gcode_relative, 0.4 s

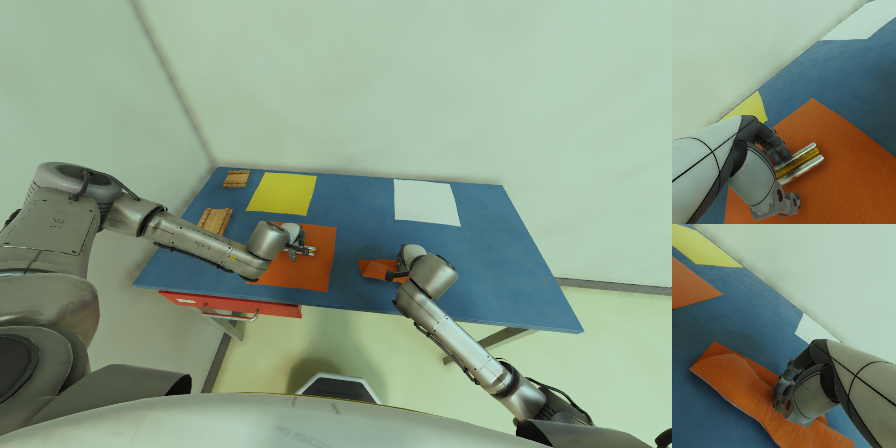R 492 -162 161, 5 -1 -100, 100 -3 5, 2, tips 18 44 133, 24 60 135, 6 64 135, -11 59 131. L 536 183 153, 0 0 -100, -100 3 0, 50, tips 13 -18 134, 25 -84 136, 7 -84 136, -12 -84 132. Base. Head 6 50. Camera 130 9 796, 64 7 -77, 11 -99 0

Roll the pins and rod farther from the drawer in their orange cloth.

T1 G91 G1 X13.2 Y0.0 Z0.0 A0.0 B0.0 C0.0 S5.7
T1 M100 (thumb) 0.1 -0.9 0.3
T2 G91 G1 X-9.5 Y-0.3 Z0.2 A-0.1 B-0.1 C0.8 S50.0
T2 M100 (middle) -0.2 0.2 -1.1
